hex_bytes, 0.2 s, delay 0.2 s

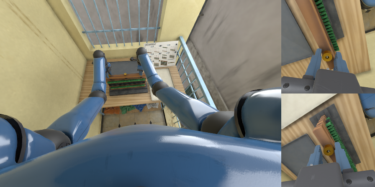R 6 700 564, 0 100 0, -22 0 -98, 31. L -292 697 531, 0 100 0, -44 0 -90, 31. Base. Camera 988, 0 90 44, 100 0 0

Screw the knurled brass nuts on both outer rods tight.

7FF8018048008042B7AC78057FA8028008012C4AC2800800800
